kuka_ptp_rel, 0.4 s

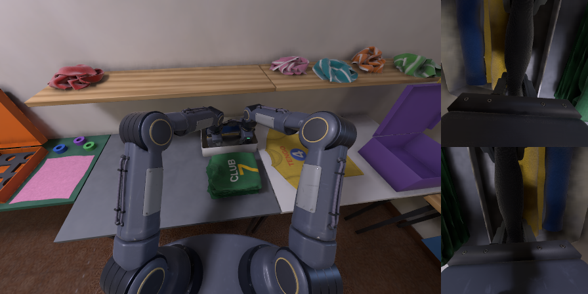R joints -5 49 8 72 -27 49 -75, 640 -111 72, 27 14 -95, 95 12 29, 30. L joints -23 53 -2 71 -26 48 -49, 623 14 70, 30 -7 -95, -95 -12 -29, 30. Torso joints 402. Base. Head 0 48. Camera 54 0 654, 67 0 -74, 0 -100 0

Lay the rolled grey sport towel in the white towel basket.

R: PTP_REL {A1 0.26, A2 1.24, A3 0.10, A4 -1.36, A5 0.34, A6 1.26, A7 -0.50}
R: GRIP(29.3)
L: PTP_REL {A1 0.62, A2 1.35, A3 0.54, A4 -1.93, A5 0.71, A6 1.92, A7 -0.94}
L: GRIP(29.6)
